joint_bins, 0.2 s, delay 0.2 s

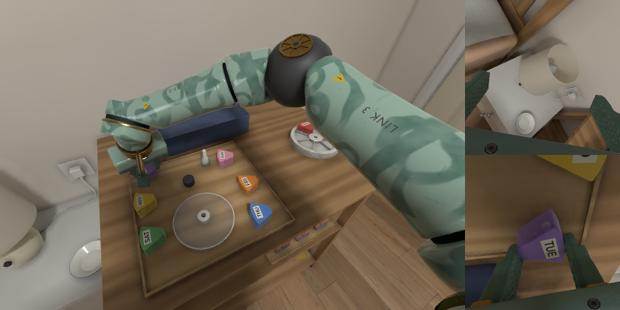R joints 119 3 -116 77 -112 68 -133, 638 21 835, 38 7 -92, -19 98 0, 45. L joints 65 127 -11 128 -103 85 57, 399 460 1166, 70 29 -66, 65 -63 42, 110. Torso joints 187. Base. Head -25 43. Camera 212 -35 1224, 66 -31 -68, -42 -91 0

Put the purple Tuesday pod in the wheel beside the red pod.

132 129 130 130 130 130 127 97 128 128 128 128 128 128 128 255 128 128 128 128 128 128
